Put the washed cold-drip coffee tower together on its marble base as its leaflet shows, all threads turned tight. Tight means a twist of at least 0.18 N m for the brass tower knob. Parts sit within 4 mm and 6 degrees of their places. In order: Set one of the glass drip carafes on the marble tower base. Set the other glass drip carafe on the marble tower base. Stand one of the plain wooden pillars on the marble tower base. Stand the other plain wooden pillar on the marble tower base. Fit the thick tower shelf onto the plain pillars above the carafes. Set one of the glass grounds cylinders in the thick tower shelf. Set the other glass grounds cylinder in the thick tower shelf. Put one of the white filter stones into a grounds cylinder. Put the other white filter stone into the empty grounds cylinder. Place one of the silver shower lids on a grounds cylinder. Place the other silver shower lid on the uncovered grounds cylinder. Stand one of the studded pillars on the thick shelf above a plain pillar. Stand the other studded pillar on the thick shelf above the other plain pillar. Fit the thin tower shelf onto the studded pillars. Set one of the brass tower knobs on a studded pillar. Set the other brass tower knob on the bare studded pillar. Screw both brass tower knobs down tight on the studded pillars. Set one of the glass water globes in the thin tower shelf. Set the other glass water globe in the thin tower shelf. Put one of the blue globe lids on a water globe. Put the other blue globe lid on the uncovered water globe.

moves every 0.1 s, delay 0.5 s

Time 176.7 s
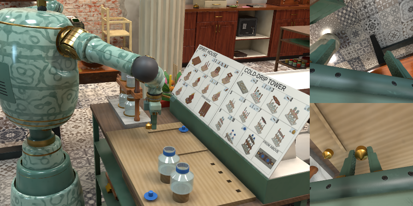C522 R501671605500600500514500401027e491587541 L361619749500600500405500530110e293578729

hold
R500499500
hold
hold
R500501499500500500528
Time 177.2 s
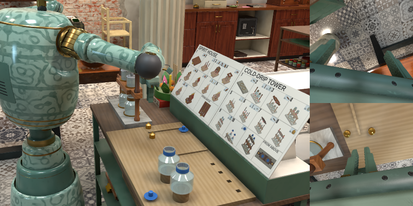C522 R496644617500600500533500406015e495585546 L361619749500600500405500530110e293578729

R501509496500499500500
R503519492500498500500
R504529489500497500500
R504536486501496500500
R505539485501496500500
